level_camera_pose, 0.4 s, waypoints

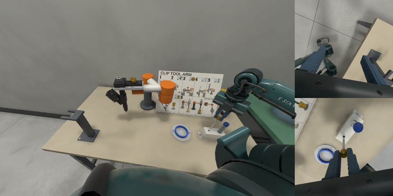R 348 380 301, -1 100 -1, 67 0 -75, 14. L -473 270 70, 0 100 1, -5 -1 100, 78. Base. Head -22 41. Camera 566, 0 65 76, 100 0 0
R587595325499600499567500425014 L382568268500600501495499600078 B500500500 E500500

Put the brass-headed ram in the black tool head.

R558575328500600492571495429000
